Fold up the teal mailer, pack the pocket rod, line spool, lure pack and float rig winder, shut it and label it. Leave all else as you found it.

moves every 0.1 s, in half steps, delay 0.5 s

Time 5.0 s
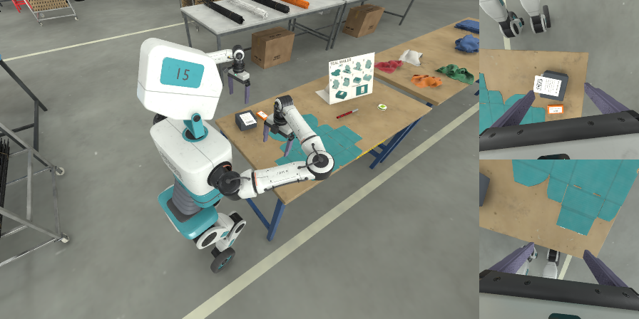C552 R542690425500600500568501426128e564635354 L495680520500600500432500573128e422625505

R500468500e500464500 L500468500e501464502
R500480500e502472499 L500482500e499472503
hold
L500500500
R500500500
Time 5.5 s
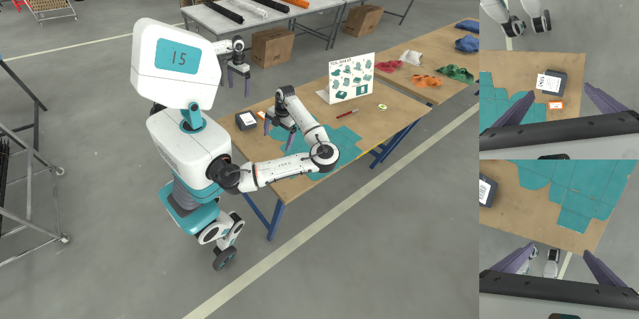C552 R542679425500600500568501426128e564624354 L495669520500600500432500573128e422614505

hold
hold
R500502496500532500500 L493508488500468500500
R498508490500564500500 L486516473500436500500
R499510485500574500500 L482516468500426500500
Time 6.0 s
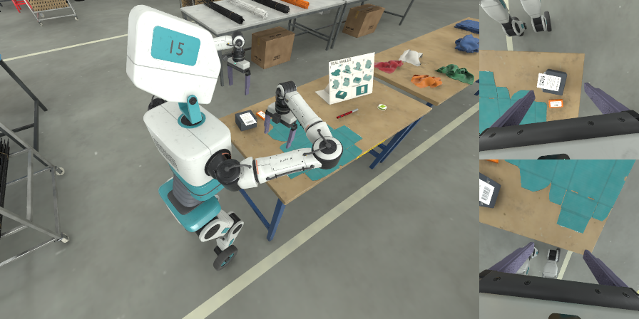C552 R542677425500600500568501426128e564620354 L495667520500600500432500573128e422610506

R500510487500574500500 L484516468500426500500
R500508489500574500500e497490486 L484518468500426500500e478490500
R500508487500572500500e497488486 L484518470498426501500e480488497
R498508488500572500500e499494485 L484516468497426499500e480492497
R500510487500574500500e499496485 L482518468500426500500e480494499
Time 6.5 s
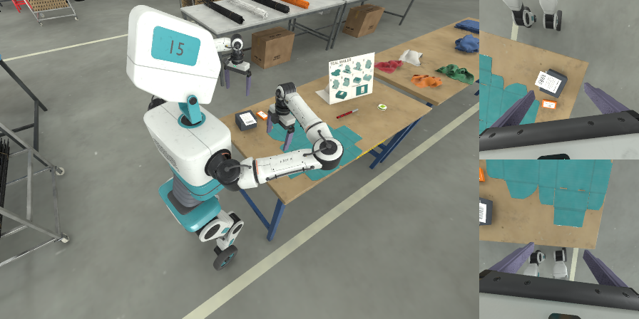C552 R541678423500600500535500406128e565620352 L492669515500600500410500543128e418610506

R500510487500574500500e499494485 L482518468500426500500e482492498
R500510487500574500500 L484516470499426498500e482490496
R500510487500574500500 L484516470498426501500
R500508487500574500500 L484518468498426501500
R500508487500574500500 L484518468500426500500
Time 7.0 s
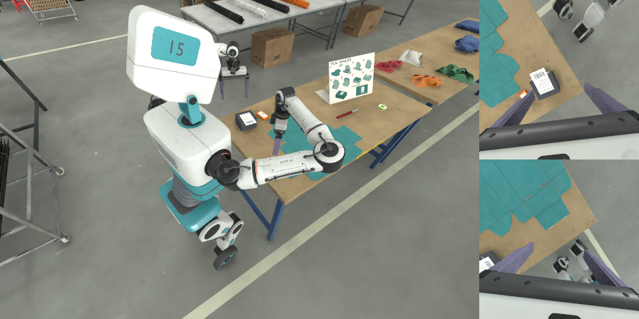C552 R541681420500600500466500406128e564618348 L487675506500600501404500473128e412608506

R498510488500572500500 L482518468500426500500e487488494
R498510488500572500500 L484516470500426500500e488484492
R500510487500574500500 L484516470498426501500e491486493
R500508487500574500500 L484518468498426501500e491488493
R500508489500574500500e495490487 L484518468500426500500e491498499
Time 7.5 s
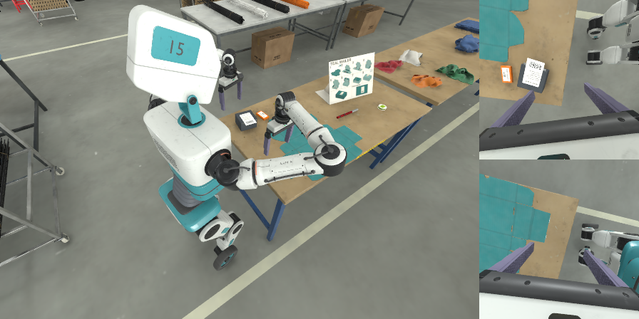C552 R541684416500600500412500452128e564618345 L483679497500600501445500416128e408606505

R500510487500574500500 L482518468500426500500e491506504
R498510488500574500500 L482518470500426500500
R500510487500572500500 L484518470500426500500
R500508489499568498500 L487516471500432500500e495506504
R500504494499542498500 L491510482500458500500e495514508
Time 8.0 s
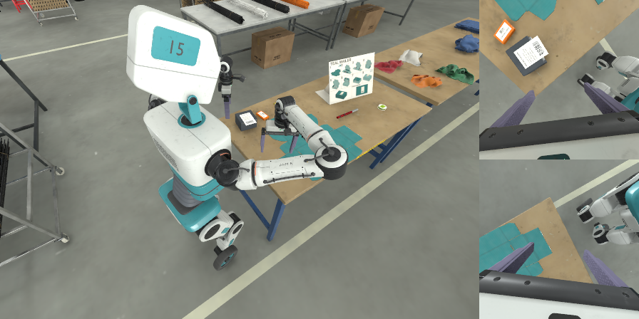C552 R541686413500600500402500521128e563616341 L478684489500600500513500401128e406603503

R499502498500514500500
hold
hold
hold
hold
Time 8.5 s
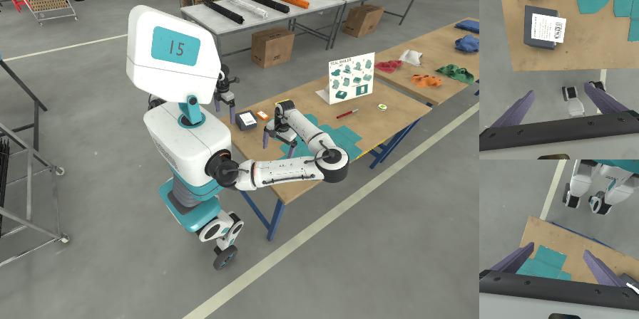C552 R541689410500600500431500573128e563615339 L474689481500600501568500426128e405604503

B499500498
B498500494
B496500487
B493500479
B490500472
R499498498 L499498498 B488500465
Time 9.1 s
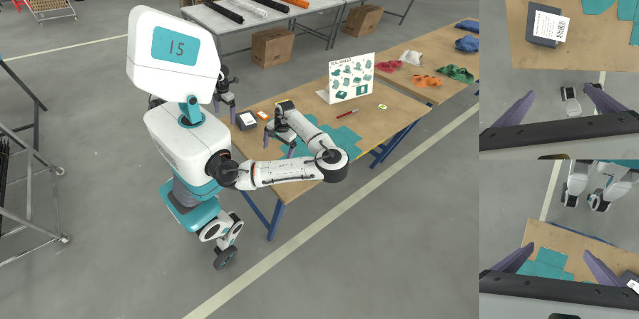C552 R541689410500600500432500573128e562615338 L474689481500600500568500426128e405604504

B486501459
B484501453
R499500498 B482501447
L501500497 B480501442
B478501437
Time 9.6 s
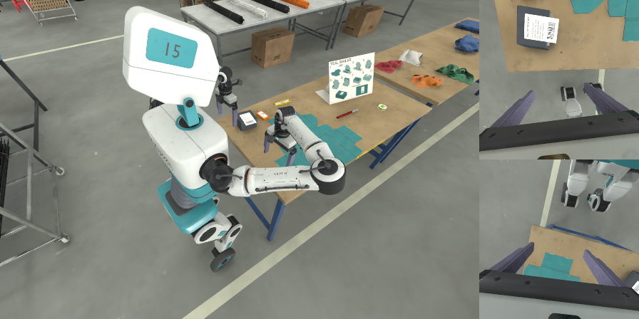C552 R539689398500600500439500579128e555615324 L480689475500600500561500421128e413604503

B477501432
B475502428
B474502426
B474502423
B473502420
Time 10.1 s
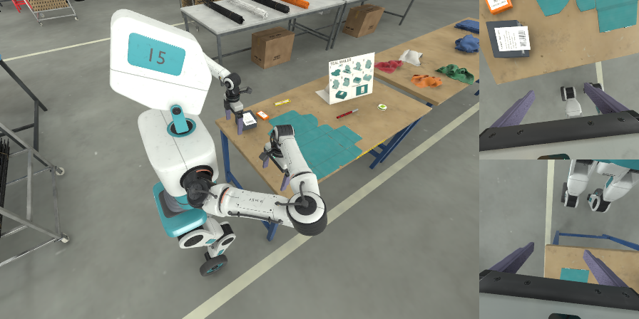C552 R532689370500600500457500590128e531615295 L490689458500600500543501410128e431604500

B472502419
B472502418
B472502418
R500500500 B472502418
B472502419
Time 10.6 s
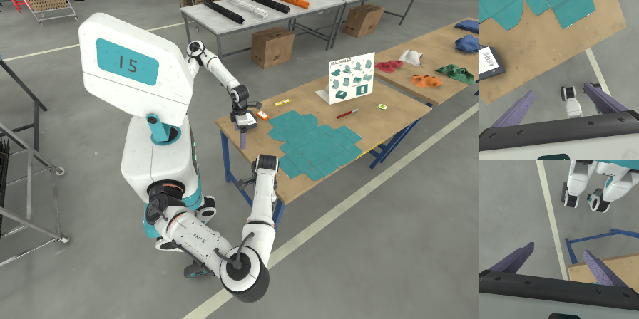C552 R512689336500600500485500599128e490615264 L498689432500600501515501401128e453604489

B473502421
B474502423
B475502426
B476502429
B477501433
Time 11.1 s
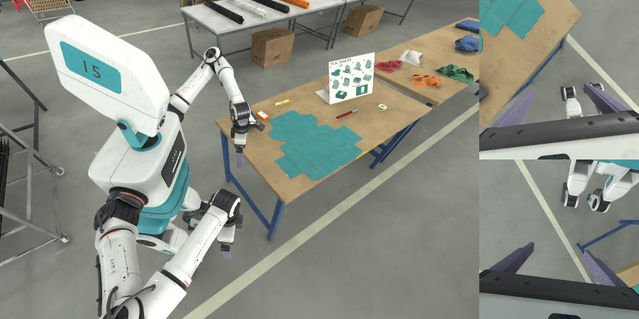C552 R481689307500600500517500599128e437615246 L497689403500600501483501401128e473604471

L500500500498500501500 B478501438
B480501443
L501500502 B482501448
B485501454
R502500499 B487501460
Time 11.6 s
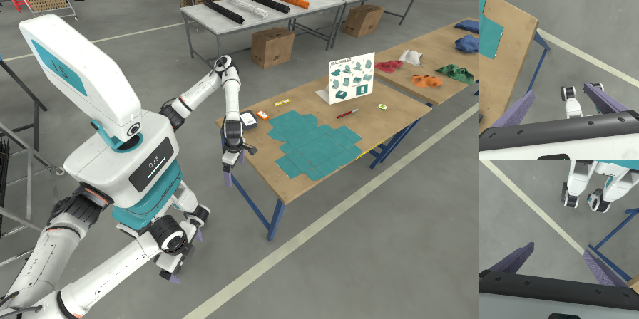C552 R446689291500600500544500590128e387615244 L489689378500600501456501410128e485604451

B489500466
B491500473
B493500480
R503500501 B495500487
L501500502
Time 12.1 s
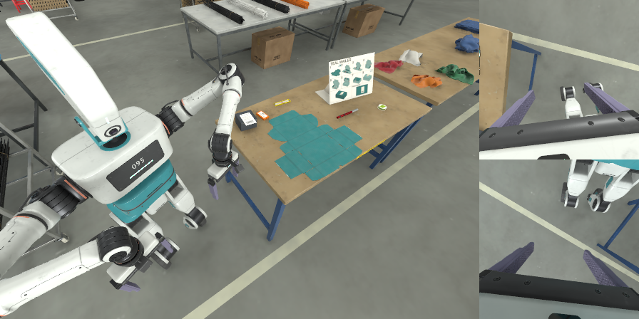C552 R421688285500600500560500580128e354615251 L480689363500600500440500420128e489604436

L501500502
hold
hold
L500500500
hold
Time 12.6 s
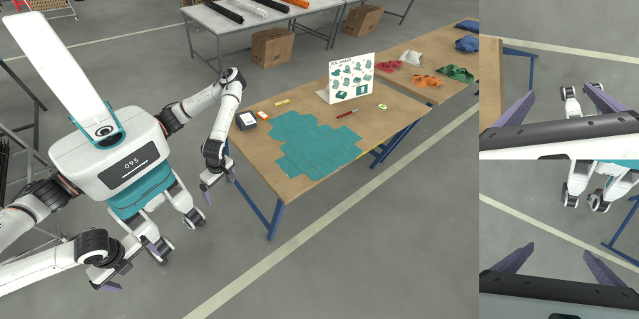C552 R412688285500600500565500576128e343615255 L476689358500600500434500424128e490604430

hold
B501500500
B504500500
B510500500
B516500500
B522500499
B527500499
B532500499
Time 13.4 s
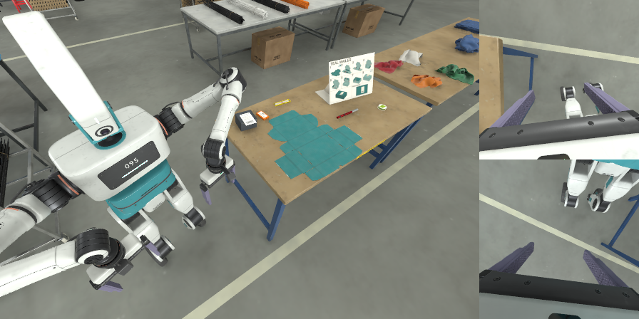C552 R413688285500600500565500576128e344615254 L476689359500600500435500424128e491604430

B537500499
B542500499
B547500499
B551500499
B555500499
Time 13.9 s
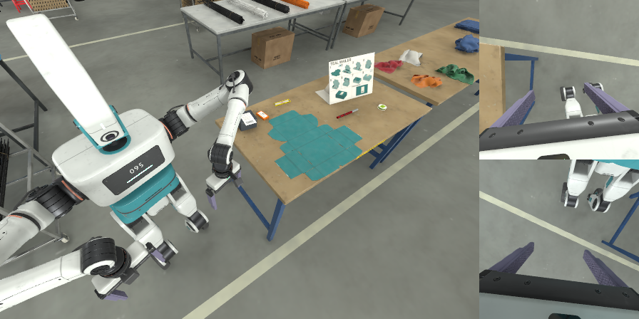C552 R421688277500600500565500576128e354615246 L485689351500600500434500424128e501604421

B559500499
B562500498
B564500498
B567500498
B569500499
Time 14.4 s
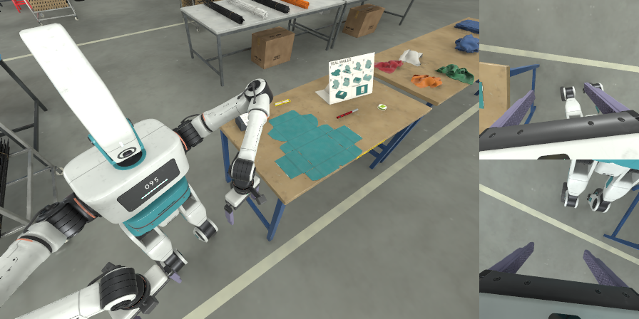C552 R440688260500600500566500575128e373615229 L504689334500600500434500425128e521604403

B570500499
B571500498
B572499498
B573499498
B572500498
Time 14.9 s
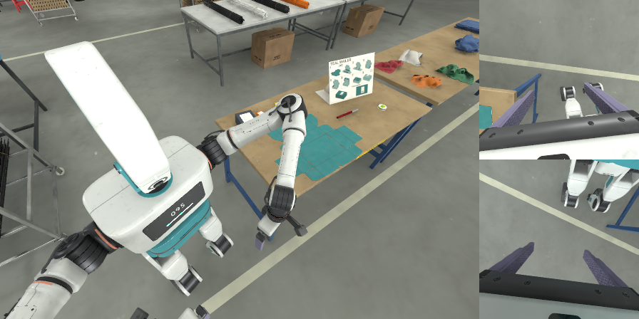C552 R466688236500600500566500575128e400615205 L530689310500600500434500425128e549604379

B571500498
B570500498
B568500499
B566500499
B564500498
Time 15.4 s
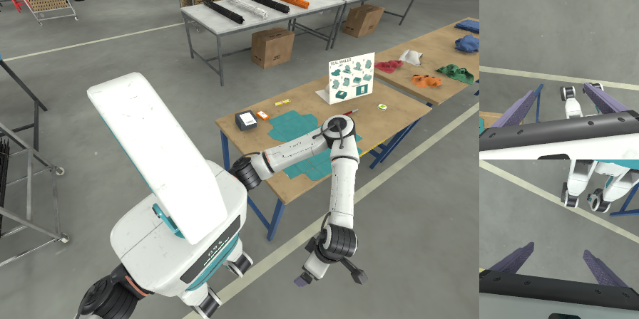C552 R495688209500600500567500575128e429615178 L560689282500600500433500426128e579604351

B561500498
B557500499
B553500499
B549500499
B545500499
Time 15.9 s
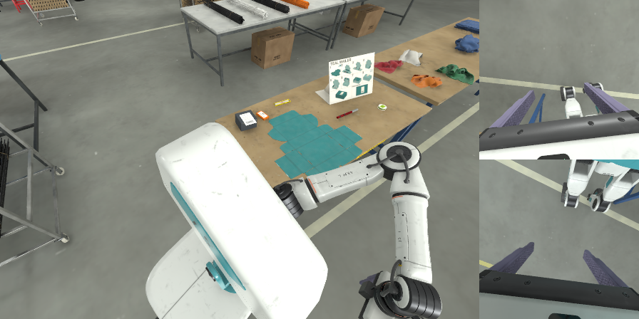C552 R523688184500600500567500574128e456615153 L588689256500600500433500426128e607604325

B541500499
B536500499
B530500499
B524500499
B519500499
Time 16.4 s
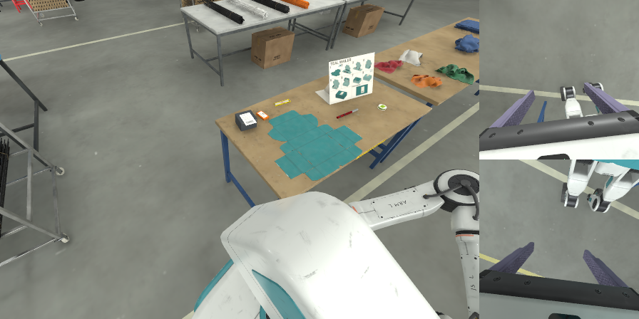C552 R545689163500600500567500574128e477615134 L611689235500600500432500426128e629604305

B514500500
B508500500
hold
hold
hold
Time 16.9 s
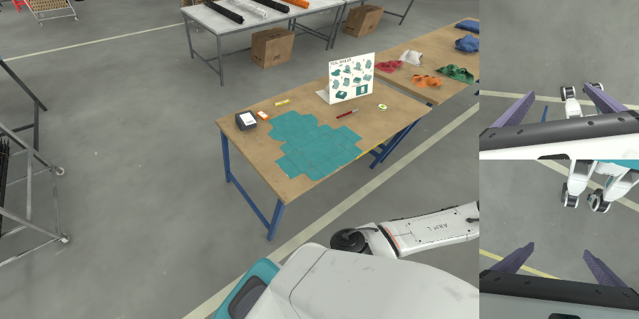C552 R557689151500600500568500574128e488615123 L623689223500600500432500427128e641604294

hold
hold
B501500501
B503500504
B506500508
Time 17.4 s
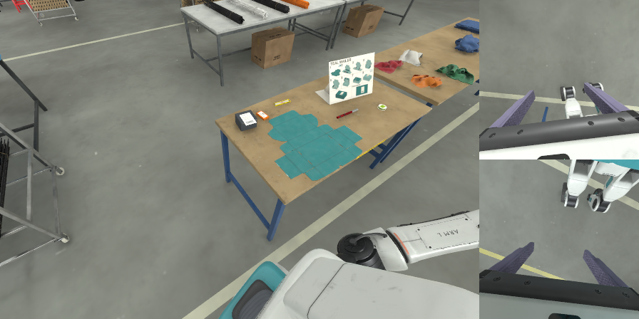C552 R559688149500600500568500574128e489615122 L625689221500600500432500427128e642604292

B509500513
B511500517
B514500520
B517501524
B519501528
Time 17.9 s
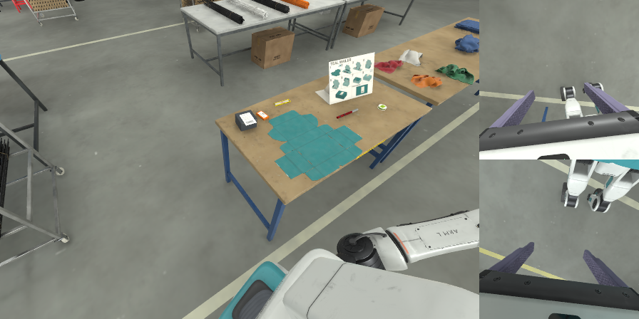C552 R561688149500600500567500574128e492615121 L626689221500600500433500426128e642604293

R503500501 B521501532
L501500502 B524500535
B527501539
B529501542
B531501546
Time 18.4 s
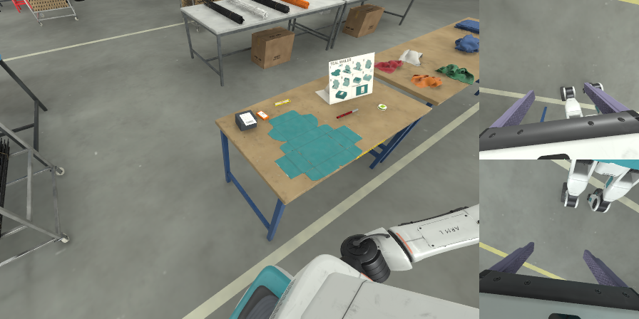C552 R574688147500600500561500579128e509615113 L633689224500600500439500421128e644604298

B534501549
B536502552
B538502555
B540502559
B542502561
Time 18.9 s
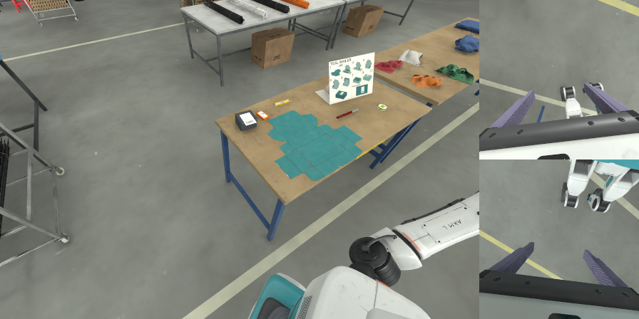C552 R600688147500600500549500587128e542615103 L647689232500600500451500413128e647604306

B544503564
B546503567
R501500502 L499500503 B547503569
B549503571
B550504573
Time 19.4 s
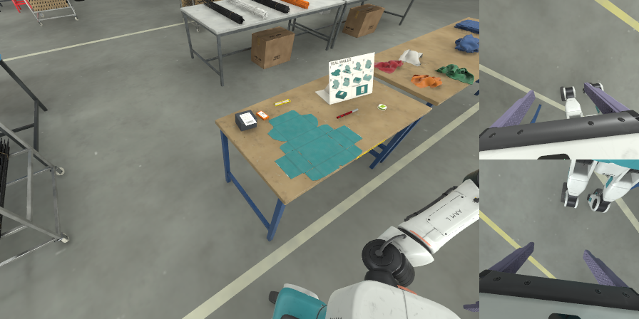C552 R636688152500600500529500596128e591615097 L664689246500600500471500404128e649604319

B552504575
R501500502 B553504577
B554504579
B555504581
B556504582
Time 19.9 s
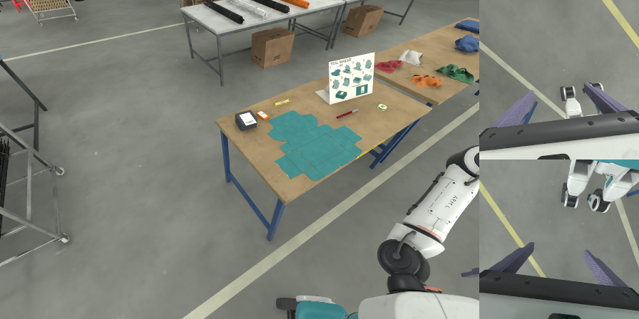C552 R679688170500600500503500600128e651615106 L681688268500600500497500400128e647604335

B556504583
B557504583
B558504584
B558505585
B558505586
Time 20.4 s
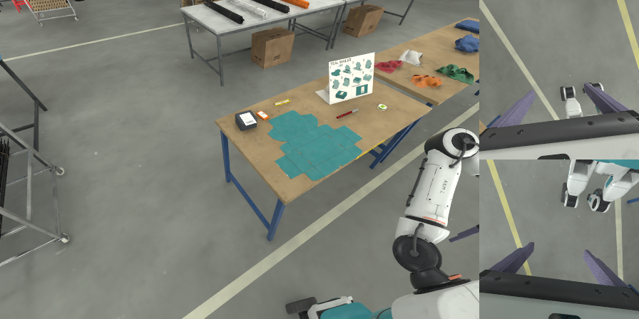C552 R720688204500600500473500596128e713615134 L693688297500600500527500404128e640604351

B559505586
B559504586
B558504585
B558505585
B558505585
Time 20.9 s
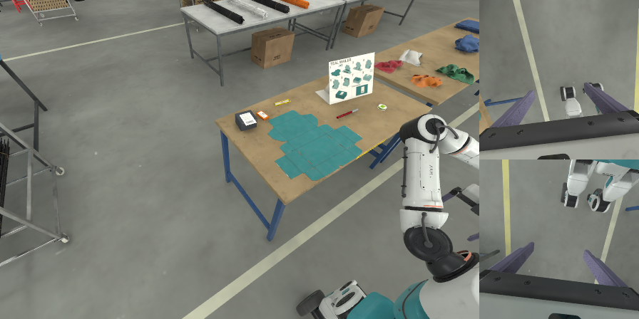C552 R751689251500600500443500582128e767615183 L695689331500600500557500418128e627604365

B558504584
B557504583
B556504582
B555504581
B555504580
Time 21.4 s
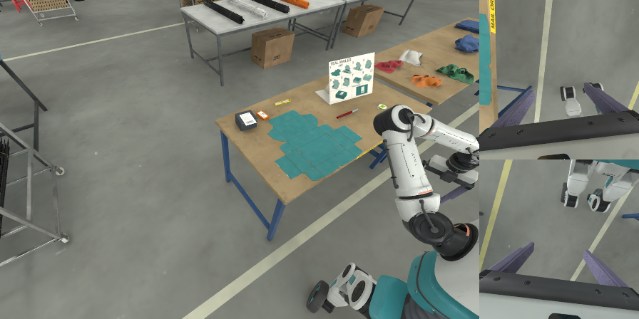C552 R764688307500600500419500559128e802615248 L685688365500600500580500441128e611604374

B554504578
B552504576
B550504574
B549503572
B548503570
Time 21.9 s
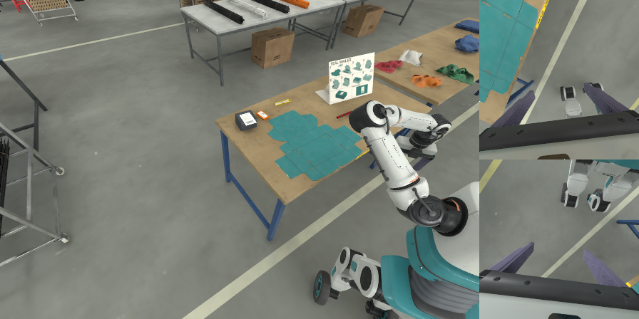C552 R759688363500600500405500531128e814615318 L667689392500600500595500469128e593604377

B547503568
B545503565
B543502563
L500500500 B540502560
B538502557
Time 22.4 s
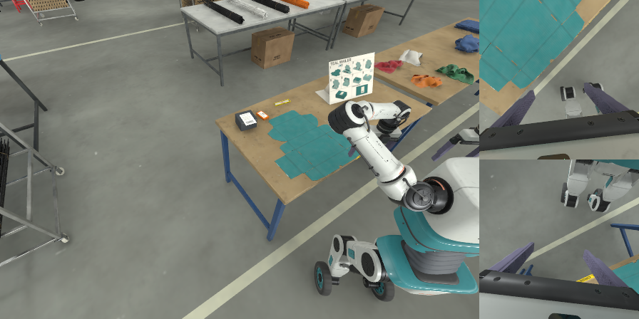C552 R740688409500600500400500502128e805615381 L643689411500600500600500498128e576604376

B537502553
B535502550
B533501547
B530501544
R502500499 B527501541
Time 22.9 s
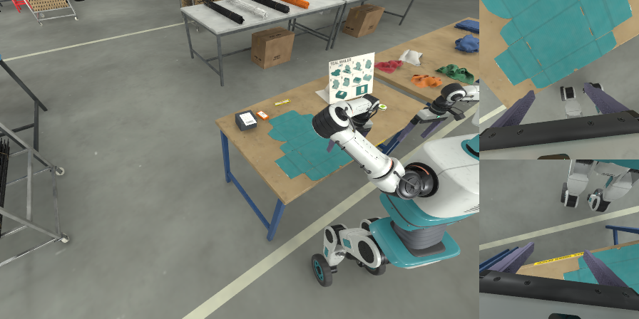C552 R714689442500600500402500478128e785615430 L619689420500600500598500522128e564604370

B525501537
B523501533
B521500530
B518500526
L503500501 B515500522
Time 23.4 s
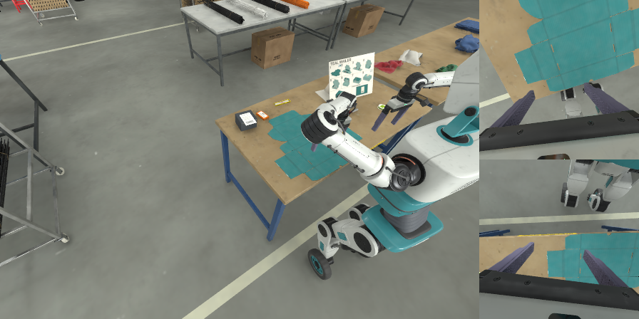C552 R689689463500600500408500460128e762615463 L600689424500600500592500540128e555604365

B512500518
R502500499 B509500514
B507500510
B505500506
hold
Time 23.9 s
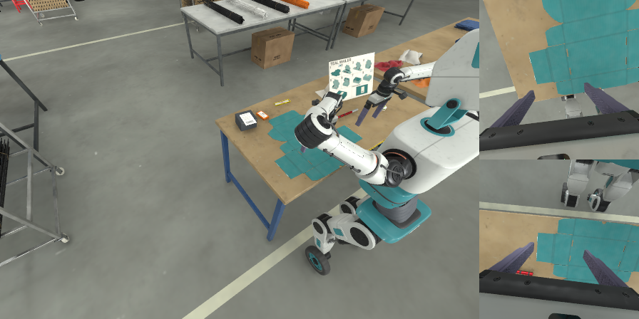C552 R672689474500600500414500450128e745615481 L588689424500600500587500550128e550604361

hold
hold
hold
hold
R485528529498500501460 L486528531502500499460
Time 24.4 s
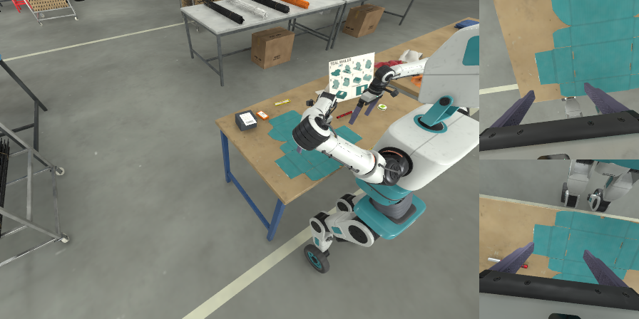C552 R666689477500600500416500446128e740615486 L584689424500600500584500554128e549604360

R472554557499500503460 L469554561501500497460
R468566570499502503460 L463566572500502496460
R468564568499502503500 L465564571503502497460
R467562566500500504460 L467562570504502499466
R468562568500500504472 L465562571
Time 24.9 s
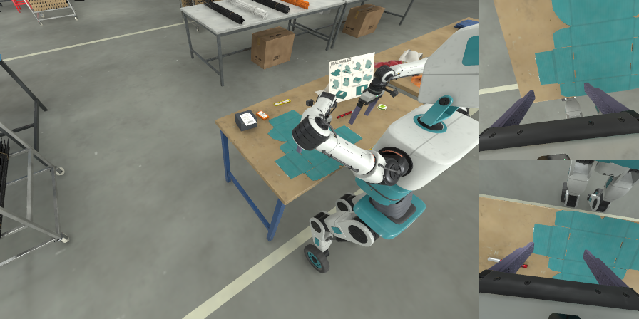C552 R665689478500600500416500446128e739617486 L583689425500600500584500554128e549605362

R468564568500502504500e462528512 L465562573504500499500e511534558
R467564566 L465562571
R467564559501500504500 L469564565504502499500
R470570550501500504500 L477570558504502499500
R477576530 L490576540504500499500
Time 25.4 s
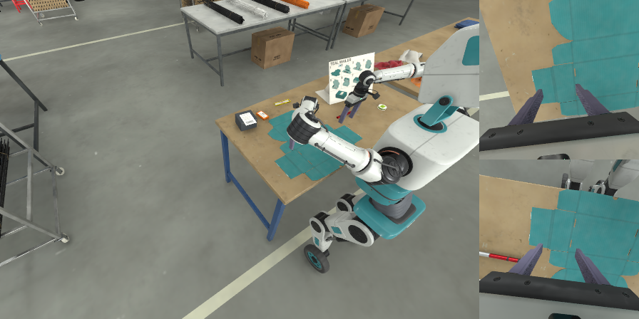C552 R657707496498600497415497447066e730626491 L574707444503600501585497552066e549615379

R484578508501500502500 L504578522
R491560499 L505560509
R496538500 L501538502
R498518501 L500516500
L500512500
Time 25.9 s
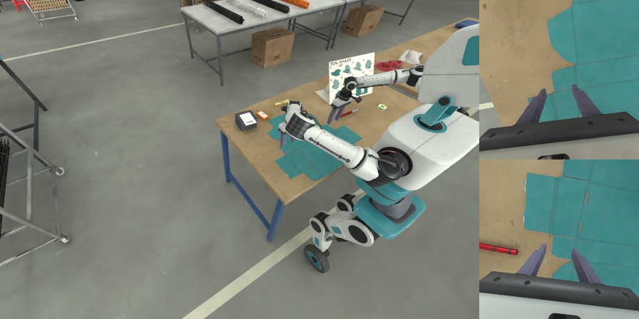C552 R648726512496600496415494448066e719636493 L566726461505600502585494552066e553629393

hold
hold
R497506497 L504508500
R493502494 L507504502
R486502490 L515502507
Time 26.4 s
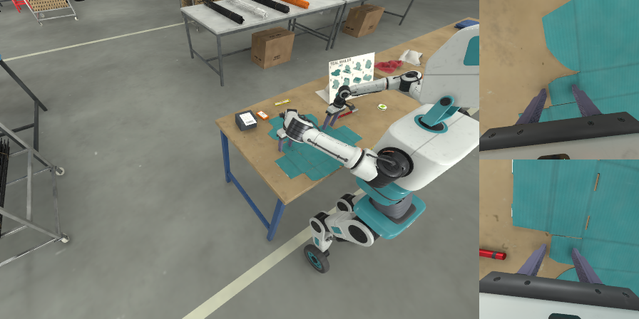C552 R647736512496600497415495448066e716641493 L567736463505600503585494552066e554634396

R480500486 L523502511
R483500489
L508500504
R492490495 L510490503
R492480495 L510480505
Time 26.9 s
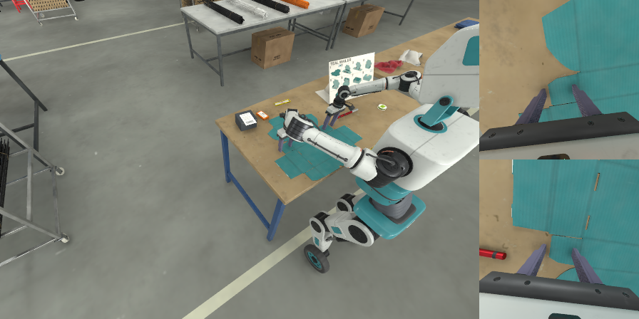C552 R647736512496600498415496448067e715640493 L567736463504600502585495552067e554633397

R491472493 L511472507
R488470492 L513472506
R483466489 L517466511
R480460486e493476498 L522460513
R474460482 L527458515
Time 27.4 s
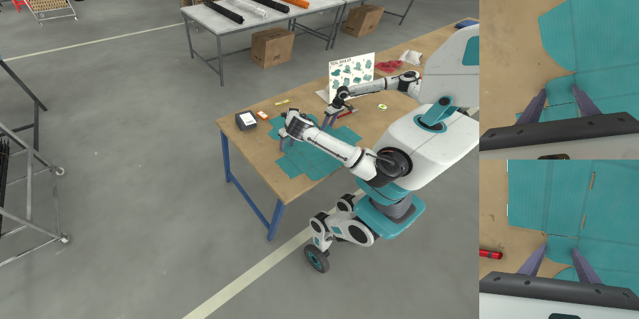C552 R645735511496600497415496448067e715640493 L569735464504600502585495552067e554632397

R475468484 L527466515
R493490494 L508492504
R514514510 L486514490
R528526517 L474524482
R530526517 L472526483e488506485
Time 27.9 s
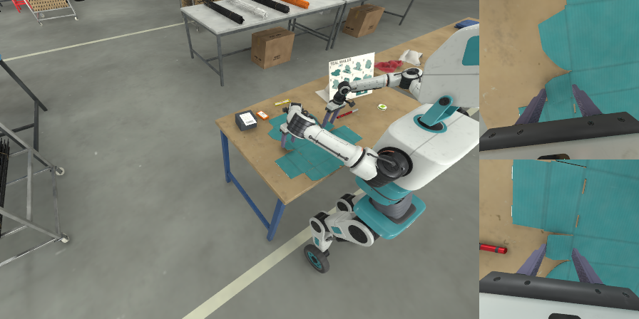C552 R642726509496600498415495448067e714634493 L571726466504600503585495552067e555628397

R518540508 L483542489
R501552502 L497552499
R490538495 L508536505
R483508489 L516508509
R482484481 L519484499
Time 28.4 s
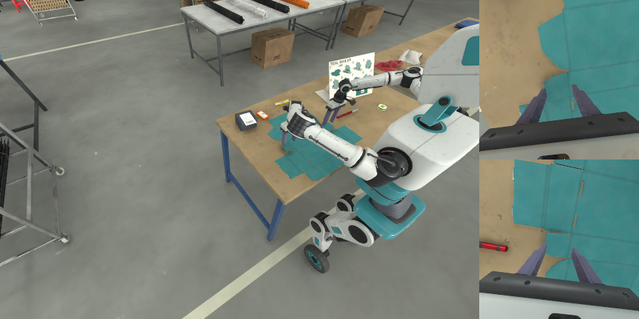C552 R645727511495600497415494448066e717636493 L569726464505600503585494552066e553629394

R482470475 L518472491500498500500
R477466466499498503500 L521468488
R473468463 L524470489
R473474461498498501500 L524472491
R473478463 L524476491499498498500
